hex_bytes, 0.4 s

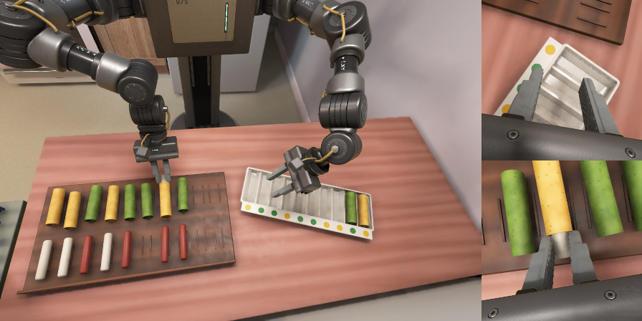R -161 670 305, 10 87 -49, -98 0 -20, 18. L 153 601 265, -56 82 -12, -20 0 98, 41. Base. Camera 725, 9 87 49, 99 -10 0

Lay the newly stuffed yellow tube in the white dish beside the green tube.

96F5ED7A7A13801461DDE85D81B8277CE7FD848A0C800800800
